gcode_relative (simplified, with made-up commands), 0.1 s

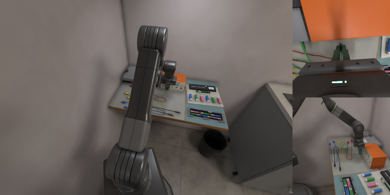R 587 -375 858, 18 -10 -98, -48 -88 0, 8. Camera -90 -23 1516, 67 -18 -72, -26 -97 0

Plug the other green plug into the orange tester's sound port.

G91 G1 X3.6 Y-2.0 Z-0.3 A0.0 B0.0 C0.0 S0.1
